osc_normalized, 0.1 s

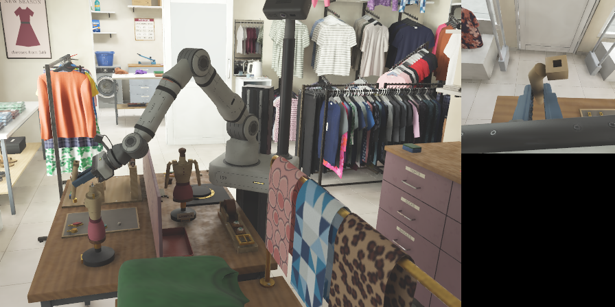R 685 -353 307, 45 -73 -51, -79 -60 17, 14. Base. Camera 1668 551 786, -90 -34 -29, -36 93 2

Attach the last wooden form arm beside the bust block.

[0.017, 0.096, -0.104, 0.120, -0.045, 0.048, 0.99, 0.000, 0.000, 0.000]
